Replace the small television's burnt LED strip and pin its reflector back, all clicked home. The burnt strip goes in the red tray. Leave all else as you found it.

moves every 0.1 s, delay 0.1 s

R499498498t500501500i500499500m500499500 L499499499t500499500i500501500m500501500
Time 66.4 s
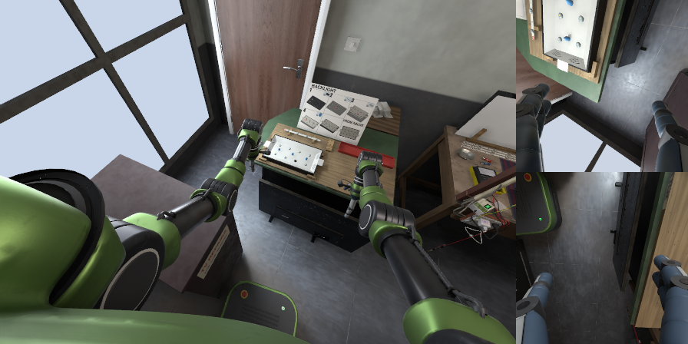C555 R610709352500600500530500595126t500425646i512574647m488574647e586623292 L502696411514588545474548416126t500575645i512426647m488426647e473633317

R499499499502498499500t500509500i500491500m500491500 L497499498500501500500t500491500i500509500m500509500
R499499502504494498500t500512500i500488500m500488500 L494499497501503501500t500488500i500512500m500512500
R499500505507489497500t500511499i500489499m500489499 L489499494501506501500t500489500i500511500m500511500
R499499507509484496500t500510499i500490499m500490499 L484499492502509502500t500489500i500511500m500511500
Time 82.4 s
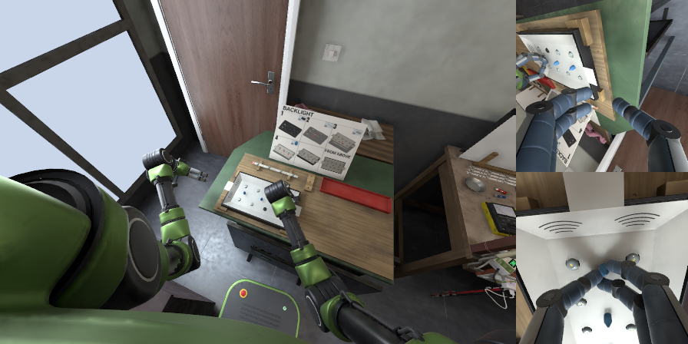C555 R528707348500600500462500407000t500492644i512513647m488500643e551654250 L440687372569572510436554554026t500522645i512479647m488479647e445655279

hold
R501498499
R501496499501500501500
R501495499
R500493499
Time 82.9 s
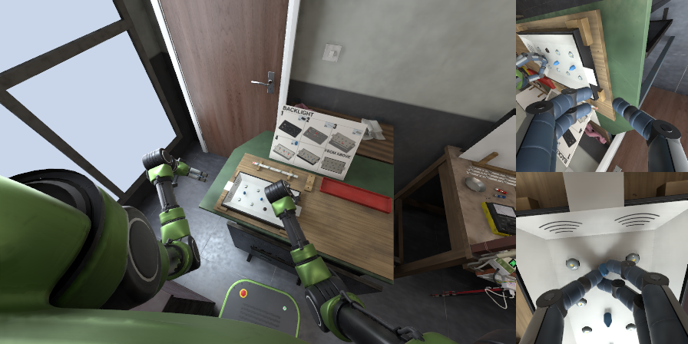C555 R528707348500600500462500407000t500492644i512513647m488500643e551654250 L440687372569572510436555554026t500522645i512479647m488479647e445655279

R500491499
R500490499
R500488499i500481491
R501487500
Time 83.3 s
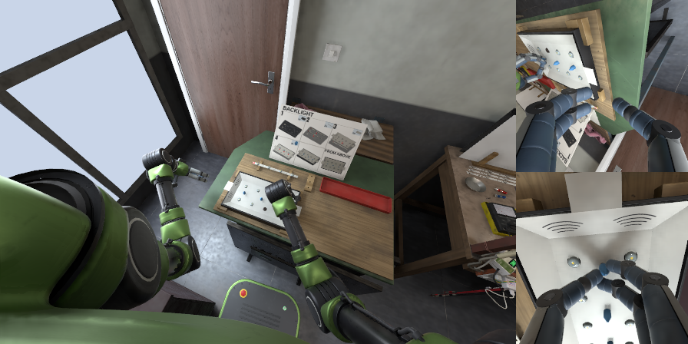C555 R528704348500600500462500407000t500493643i512513647m488500643e551654250 L440687372569572510436554554026t500522645i512479647m488479647e446655279

R507483503
R516478509
R531480518
R544487527
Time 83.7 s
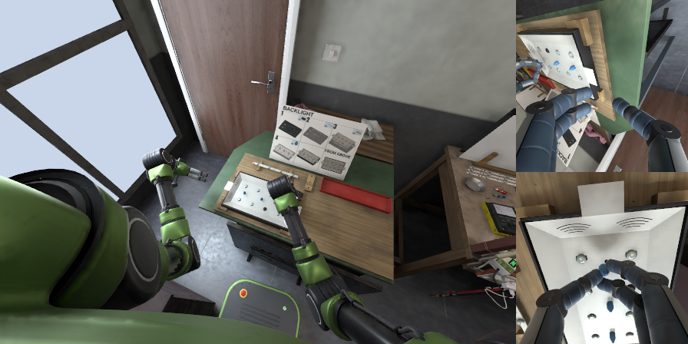C555 R533698352499600500462500407000t500493643i512513647m488500643e551654252 L441687372569572510436555554026t500522645i512479647m488479647e446655279

R553494533t500513494
R557498535
R558498536
R557499536
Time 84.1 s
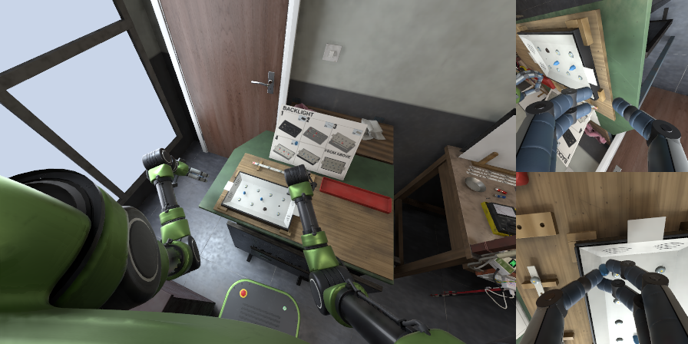C555 R548697362499600500462499407000t500492644i512513647m488500643e555651260 L440687372569572510436554554026t500522645i512479647m488479647e445655279

R555501534
R550505530
R536512521
R521517512
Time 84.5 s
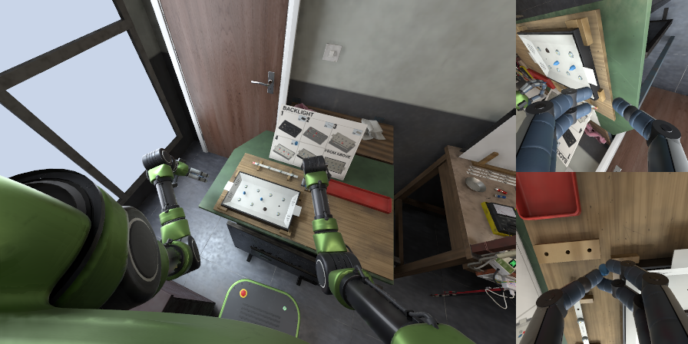C555 R564699372499600500462499407000t500492644i512513647m488500643e559647269 L440687372569572510436554554026t500522645i512479647m488479647e445655279

R509515504
Rt500512495i500480491
hold
R501501498
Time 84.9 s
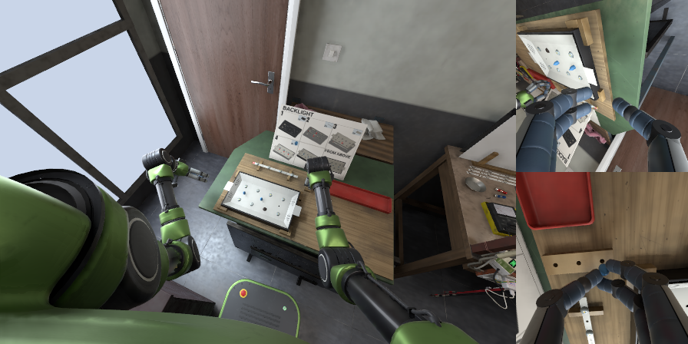C555 R566702373499600500462500407000t500492644i512513647m488500643e560646270 L440687372569572510436554554026t500522645i512479647m488479647e445655279

hold
hold
R501500499
R501501500
R501503500
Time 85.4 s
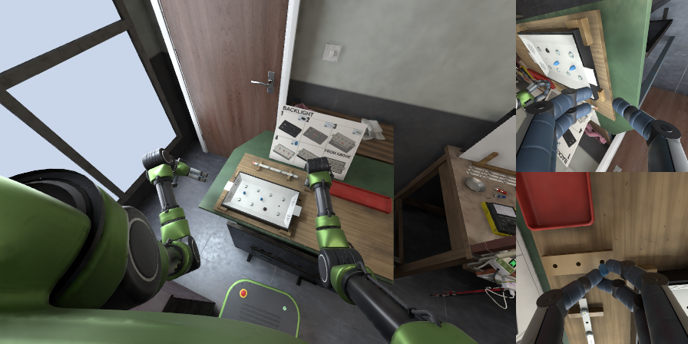C555 R566703373500600500462500407000t500492644i512513647m488499643e560646270 L440687372569572510436555554026t500522645i512479647m488479647e445655279

R501504500
R501505500
R501505500i500480490
R500506499
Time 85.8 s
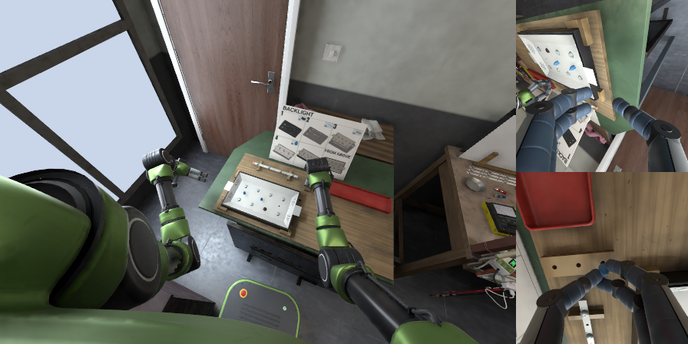C555 R567704373500600500462500407000t500492644i512513647m488499643e560646270 L440687372569572510436554554026t500522645i512479647m488479647e445655279

R500506499
R500506499
R501506499
R501505499
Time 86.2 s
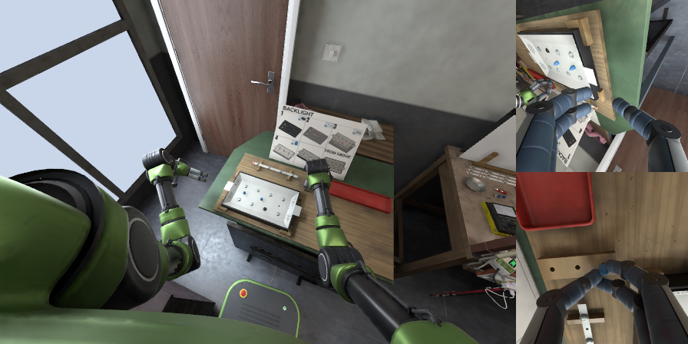C555 R567707374500600500462500407000t500492644i512513647m488499643e560646270 L440687372569572510436554554026t500522645i512479647m488479647e445655279

hold
hold
hold
Rt500506498i500489496m500497499
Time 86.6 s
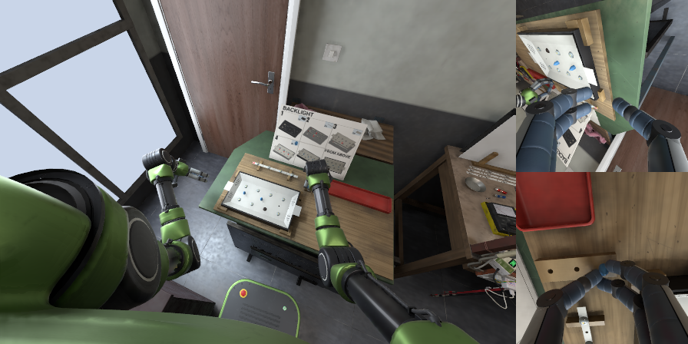C555 R567707374500600500462500407000t500492644i512513647m488499643e560646271 L440687372569572510436554554026t500522645i512479647m488479647e445655279

R501500499t500501500i500500501m500500501
Rt500499500i500501500m500502500
Rt500498500i500503500m500503500
Rt500497499i500504499m500504499
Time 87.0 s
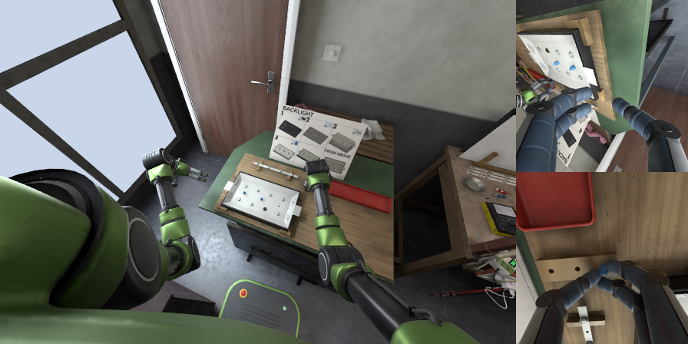C555 R567707374500600500462500407002t500489645i512514646m488502643e560646271 L440687372569572510436555554026t500522645i512479647m488479647e445655279

R500498498t500492500i500508500m500512501
R500490498t500491500i500509500m500514502
R499480498m500512503
R491476496i500500501m500508502
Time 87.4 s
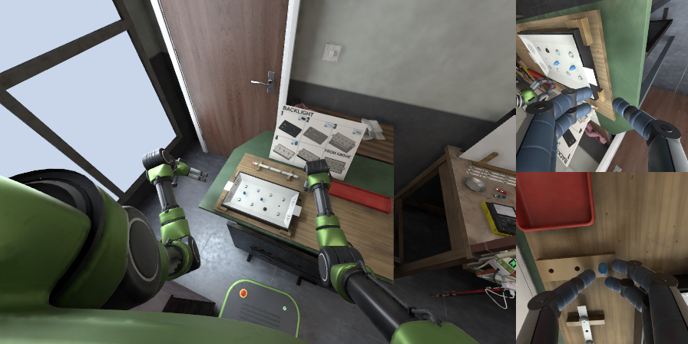C555 R567705373500600500462500407020t500481645i512522646m488514645e560646270 L440687372569572510436554554026t500522645i512479647m488479647e445655279

R480477493t500499501i500497501
R463484488i500497500m500503501
R448491484
R438495481
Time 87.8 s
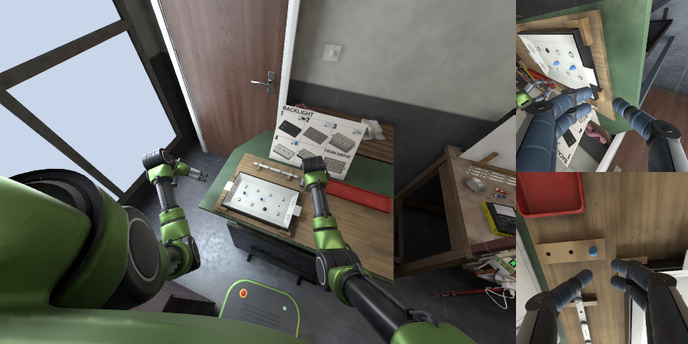C555 R557699371500600501462500407023t500479646i512520647m488518646e557647268 L440687372569572510436554554026t500522645i512479647m488479647e445655279

R434498479
R433498478
R432499478
R432499478
